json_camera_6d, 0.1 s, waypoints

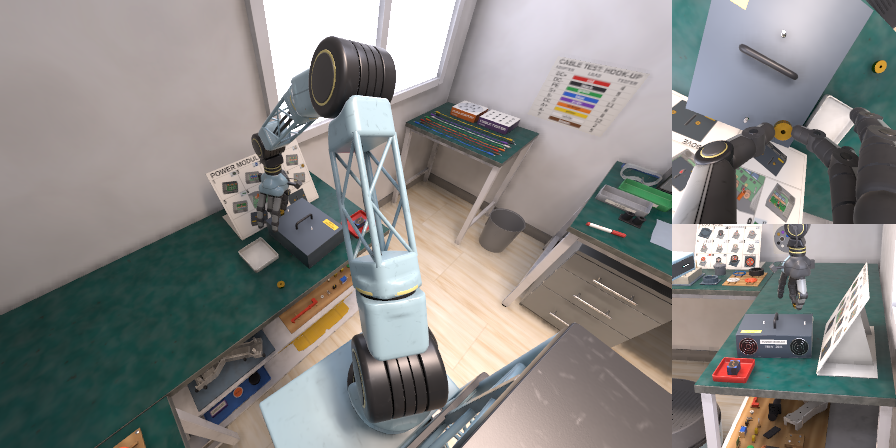R -218 -55 1027, -1 73 68, -34 64 -69, 21, tips 0 -24 175, 30 95 177, 0 20 178, -30 94 176. Camera 862, 0 -69 -73
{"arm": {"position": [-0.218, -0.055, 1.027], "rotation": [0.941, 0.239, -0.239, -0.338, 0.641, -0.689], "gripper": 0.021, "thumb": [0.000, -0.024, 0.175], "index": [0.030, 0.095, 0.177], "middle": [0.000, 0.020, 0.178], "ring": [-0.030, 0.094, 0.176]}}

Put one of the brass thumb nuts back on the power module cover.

{"arm": {"position": [-0.212, -0.075, 1.047], "rotation": [0.954, 0.213, -0.212, -0.300, 0.657, -0.692], "gripper": 0.006, "thumb": [0.000, -0.016, 0.173], "index": [0.030, 0.095, 0.177], "middle": [0.000, 0.007, 0.173], "ring": [-0.030, 0.094, 0.176]}}
